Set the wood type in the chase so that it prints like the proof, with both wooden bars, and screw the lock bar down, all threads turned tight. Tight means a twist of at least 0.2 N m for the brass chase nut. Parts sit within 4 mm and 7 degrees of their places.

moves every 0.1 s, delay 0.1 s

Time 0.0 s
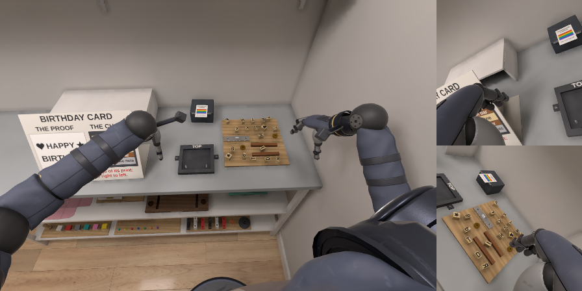C552 R571631358500600500459500591096t515488623i521606624m504606625r487607622l472604602e597618267 L446637360500600500541500409096t515512623i521394624m504394625r487393622l472396602e406589273 E476552

hold
L495500498
L488500494
L478500490
L467500486
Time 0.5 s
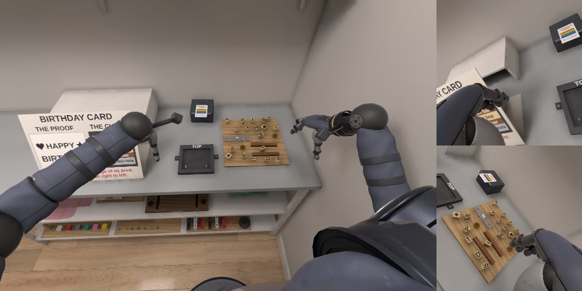C552 R571631358500600500459500591096t515488623i521606624m504606625r487607622l472604602e597618267 L441637358500600500541500409096t515512623i521394624m504394625r487393622l472396602e402589270 E476552

L459500482
L455500480e468495472
L454500480e469493471
L454500480e472493469
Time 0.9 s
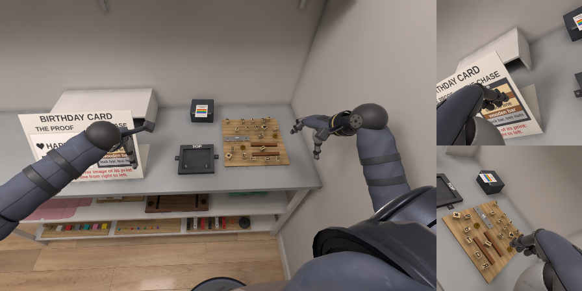C552 R571631358500600500459500591096t515488623i521606624m504606625r487607622l472604602e597618268 L422637349500600500541500409096t515512623i521394624m504394625r487393622l472396602e389587258 E476552

L455500480e475493468
L454499480e477491469
L457500481
L462500483
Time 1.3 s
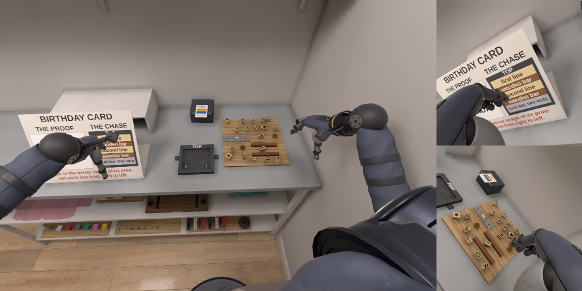C552 R571631358500600500459500591096t515488623i521606624m504606625r487607622l472604602e597618267 L402637340500600500541500409096t515512623i521394624m504394625r487393622l472396602e378584244 E476552

L470500487
L478500491
L487500494
L495500498
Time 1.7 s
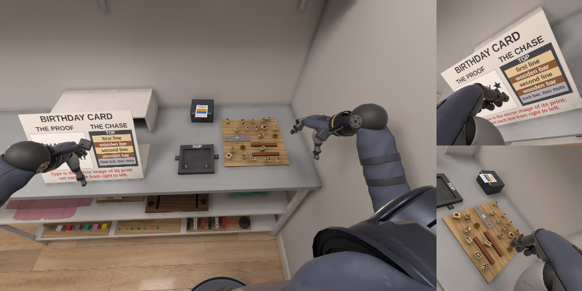C552 R571631358500600500459500591096t515488623i521606624m504606625r487607622l472604602e597618267 L392637336500600500541500409096t515512623i521394624m504394625r487393622l472396602e375582237 E476552

hold
hold
hold
B501500504
B504500515
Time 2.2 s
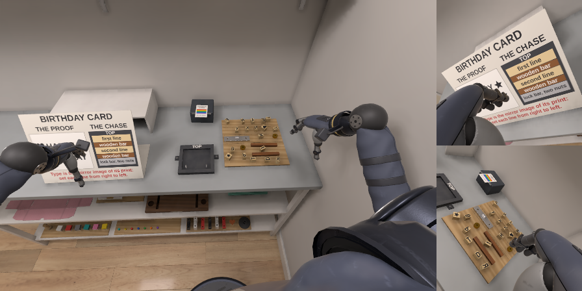C552 R571631358500600500459500591096t515488623i521606624m504606625r487607622l472604602e597618267 L391637336500600500541500409096t515512623i521394624m504394625r487393622l472396602e375582237 E476552

B508500531
R497500501 L498501500 B511500545
B514501556
L497501499 B517501564
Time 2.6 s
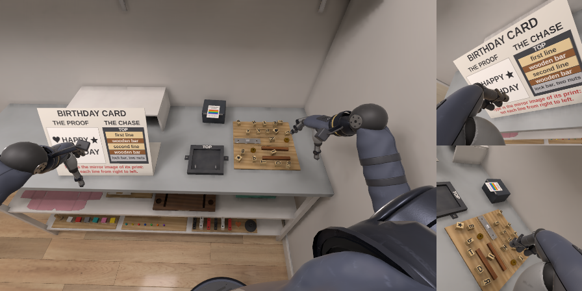C552 R570631358500600500459500591096t515488623i521606624m504606625r487607622l472604602e595618271 L391637336500600500541500409096t515512623i521394624m504394625r487393622l472396602e373582234 E476552

R498499500 B518501568
B518501569
B517501568
B516501563
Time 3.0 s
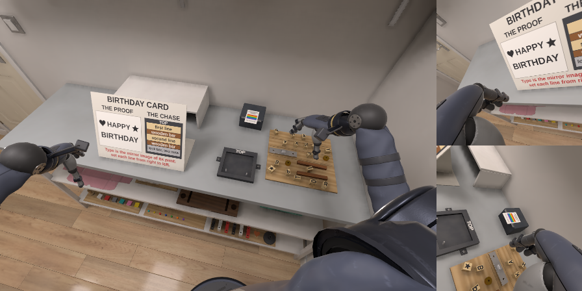C552 R571631358500600500459500591096t515488623i521606624m504606625r487607622l472604602e596618271 L391637335500600500541500409096t515512623i521394624m504394625r487393622l472396602e374582233 E476552

B514501554
B511501542
L501500500 B507500528
R503500499 L502499500 B503500513
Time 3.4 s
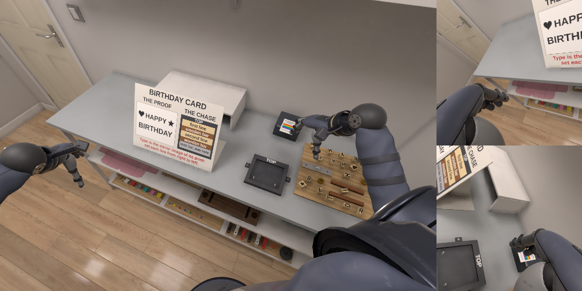C552 R571631358501600500459500591096t515488623i521606624m504606625r487607622l472604602e597618268 L391637335500600500541500409096t515512623i521394624m504394625r487393622l472396602e375582235 E476552

R504500498 L504498500
L503498500
hold
hold
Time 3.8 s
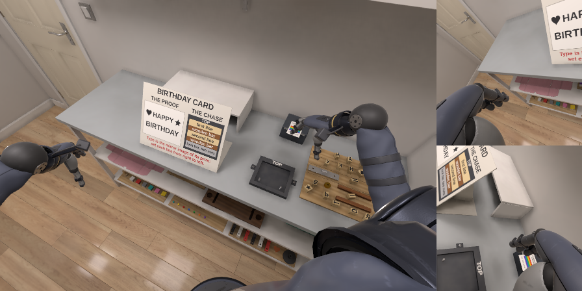C552 R571631358500600500459500591096t515488623i521606624m504606625r487607622l472604602e597618268 L391637336500600500541500409096t515512623i521394624m504394625r487393622l472396602e374582237 E476552

hold
hold
hold
hold
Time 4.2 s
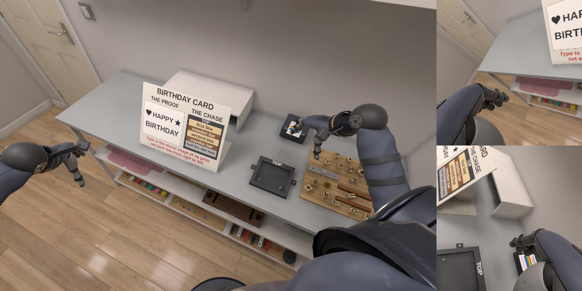C552 R571631358500600500459500591096t515488623i521606624m504606625r487607622l472604602e598618267 L392637336500600500541500409096t515512623i521394624m504394625r487393622l472396602e375582237 E476552

R501501500 L501500500
R500504500e500504500 L500504500e500504500
R499510500e500511500 L499511500e500511500
R499516500e500517500 L499517500e500517500
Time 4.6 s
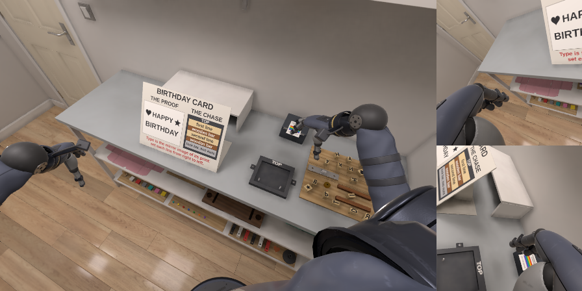C552 R571631358500600500459500591096t515488623i521606624m504606625r487607622l472604602e597619267 L392637336500600500541500409096t515512623i521394624m504394625r487393622l472396602e375583237 E476552

R500522500e500520499 L500522500e500520500
R500526500e499522497 L501526500e501523500
R500524500e499521499 L500523500e501522500
R500520500e500520500 L500520500e500520500
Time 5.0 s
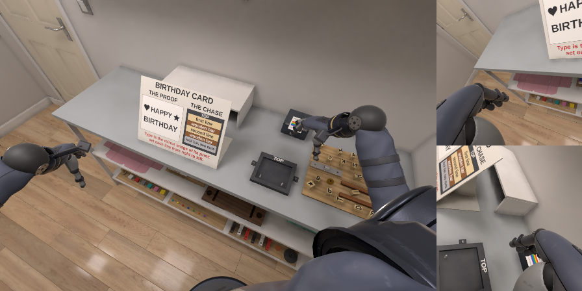C552 R571633358500600500459500591096t515488623i521606624m504606625r487607622l472604602e597619266 L392639336500600500541500409096t515512623i521394624m504394625r487393622l472396602e375584237 E476552

R501519500e500520500 L500519500e500520500
R500519500e500520500 L500520499e500520500
R500519500e500520500 L500520499e500520500
R500519500e500520500 L500519500e500520500
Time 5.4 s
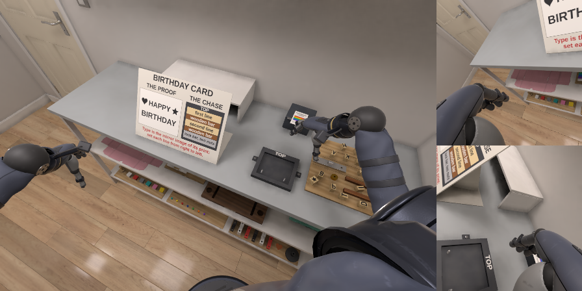C552 R571633358500600500459500591096t515488623i521606624m504606625r487607622l472604602e597619267 L392639336500600500541500409096t515512623i521394624m504394625r487393622l472396602e375584237 E476552

R500519500e500520500 L500519500e500520500
R500520500e500520500 L500520500e500520500
R500520500e500520500 L500520500e500519500
R500519500e501519500 L500519500e500519500
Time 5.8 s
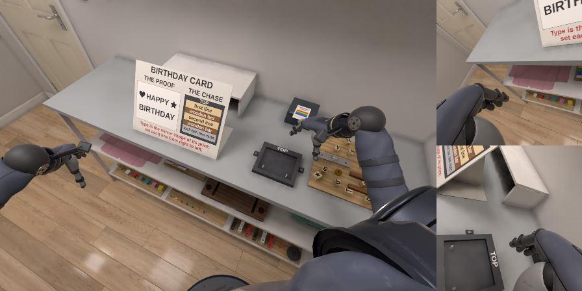C552 R571633358500600500459500591096t515488623i521606624m504606625r487607622l472604602e597619267 L391639336500600500541500409096t515512623i521394624m504394625r487393622l472396602e375584237 E476552

R500518500e501519500 L500518500e500519500
R500516499e501519501 L500516500e499518500
R500511499e501516503 L500511500e499514500
R500504500 Le499507500
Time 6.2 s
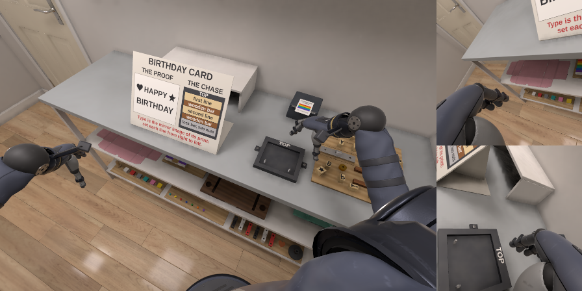C552 R571632358500600500459500591096t515488623i521606624m504606625r487607622l472604602e597619267 L392638336500600500541500409096t515512623i521394624m504394625r487393622l472396602e375583237 E476552

hold
hold
hold
hold
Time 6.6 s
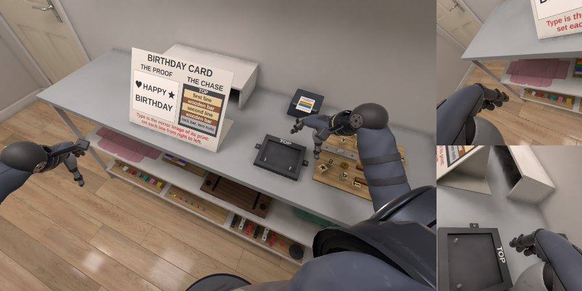C552 R571631358500600500459500591096t515488623i521606624m504606625r487607622l472604602e597618268 L391637336500600500541500409096t515512623i521394624m504394625r487393622l472396602e375582237 E476552

E498500
E482498
E452496
E420493
E396491
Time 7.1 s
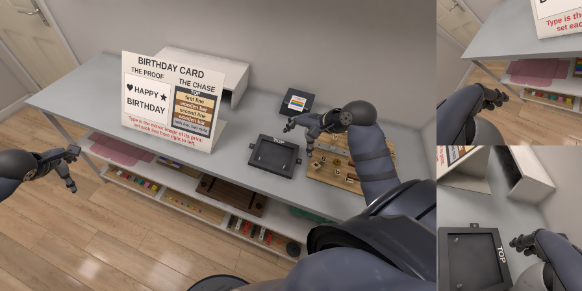C551 R556631365500600500449500586096t515488623i521606624m504606625r487607622l472604602e592618278 L380637322500600500551500414096t515512623i521394624m504394625r487393622l472396602e375582222 E470551

E391490
E404491
E435494
hold
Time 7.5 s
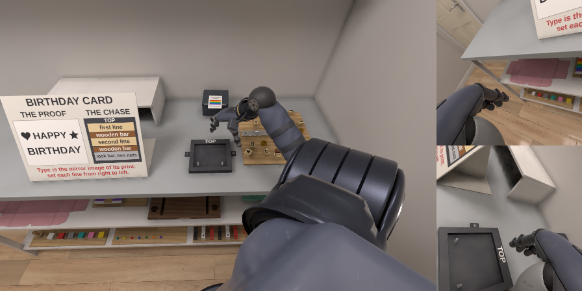C549 R492632375500600500417500555096t515488623i521606624m504606625r487607622l472604602e563619313 L352638260500600500583500445096t515512623i521394624m504394625r487393622l472396602e391583168 E444549

hold
hold
hold
hold
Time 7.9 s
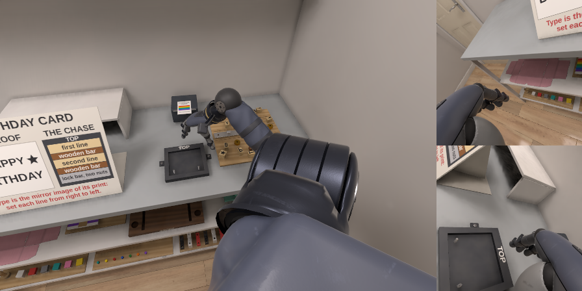C548 R481632374500600500413500549096t515488623i521606624m504606625r487607622l472604602e556619317 L350638249500600500587500451096t515512623i521394624m504394625r487393622l472396602e396583160 E440548

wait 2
Rm500497500
Ri498500500m500480498r500487501l500497502
Ri496500500m500453483r500460494l502476507
Ri495500500m502445459r502440468l506444494
Rm503463455r503451451l507440465
Ri498500500m502487469r503478455l504465454
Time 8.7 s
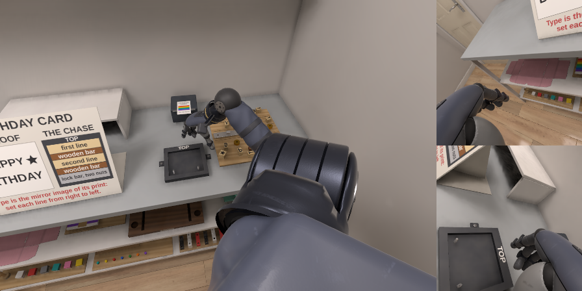C548 R481632374500600500413500549078t515488623i517606624m504557606r487562612l474573609e556619317 L350638249500600500587500451096t515512623i521394624m504394625r487393622l472396602e396583159 E440548

Rl501493468
Rl500501487
Rr500500498
R504497501500501500500r500500499l501500498
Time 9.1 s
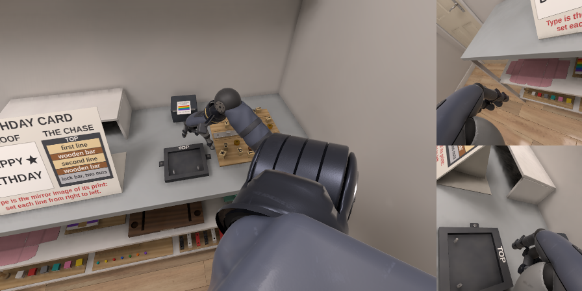C548 R481632374500600500413500549072t515488623i515605624m506544575r490540567l478539562e556619317 L350638249500600500587500451096t515512623i521394624m504394625r487393622l472396602e396583159 E440548

R509494502500502500500l500500498
R517489504500504500500
R525485506500507500500l500500499
R533483508500510500500
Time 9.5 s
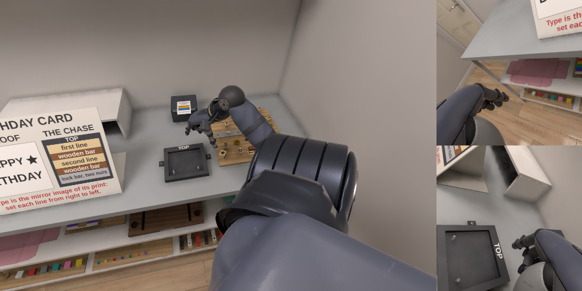C548 R487628375500600500415500553072t515488623i515606624m506544575r490540567l478539560e559618316 L350638249500600500587500451096t515512623i521394624m504394625r487393622l472396602e396583159 E440548

R539481510500513500500
R543481511500514500500
R545482512500515499500
R545484512500516499500
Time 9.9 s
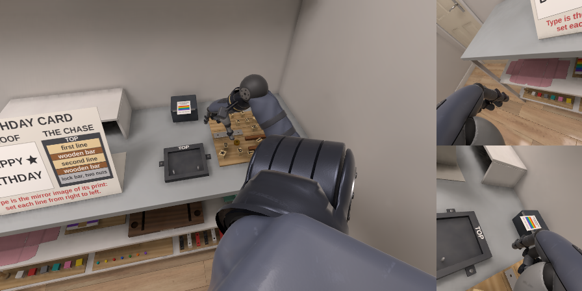C548 R502621379499600500425499567072t515488623i515606624m506544575r490540567l479539559e564617314 L350638249500600500587500451096t515512623i521394624m504394625r487393622l472396602e396583160 E440548

R545485511500516499500
R546486512499516500500
R547487512499517500500
R546489512500516499500
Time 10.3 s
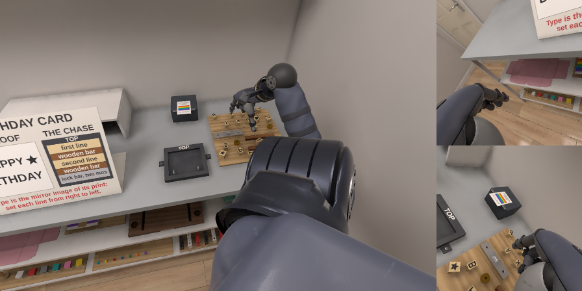C548 R525614385499600500447500585072t515488623i515606624m506544575r490540567l479539559e569615312 L350638249500600500587500451096t515512623i521394624m504394625r487393622l472396602e396583160 E440548

R546490512500515499500
R545492511500514499500
R543494511500513499500
R535497509500510499500
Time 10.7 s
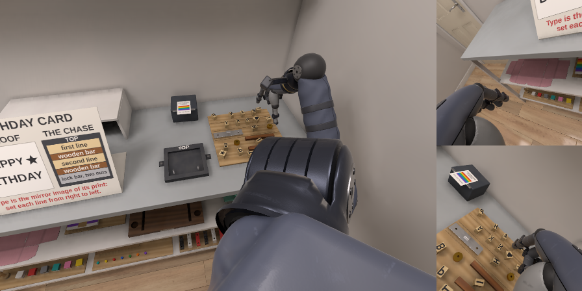C548 R545610391500600500468500595072t515488623i515606624m506544575r490540567l479539559e572612311 L350638249500600500587500451096t515512623i521394624m504394625r487393622l472396602e396583160 E440548

R526499507501506500500
R518500505501504500500
R513501503500503499500
R508501502500502499500
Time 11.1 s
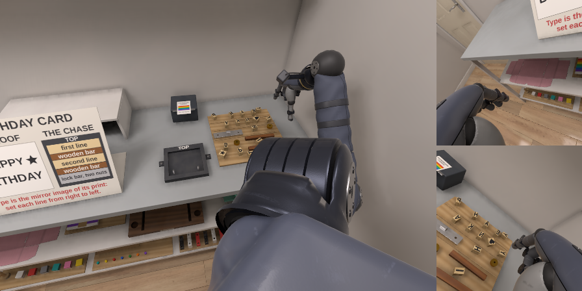C548 R556609393499600500477500597072t515488623i515606624m506544575r490540567l479539559e573611311 L350638249500600500587500451096t515512623i521394624m504394625r487393622l472396602e396583159 E440548

hold
hold
R494503501500504500500t500502500i500499500
R488508503500509500500t500510502i500491502
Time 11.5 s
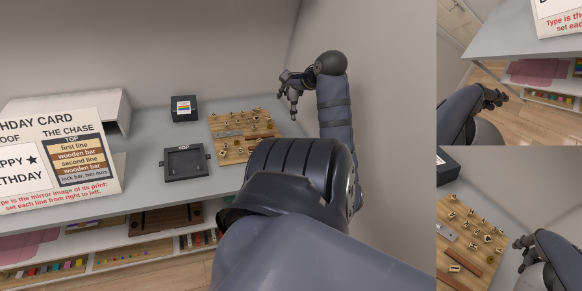C548 R557610394500600500479500598072t515488623i515605624m506544575r490540567l479539559e573612311 L350638249500600500587500451096t515512623i521394624m504394625r487393622l472396602e396583160 E440548

R485516504500517500500t500513501i500488501
R484525504500523500500t500514501i500485501 L500500500
R485530503500527500500t500511500i500488500
R487531503500529500500t500511500i500488500
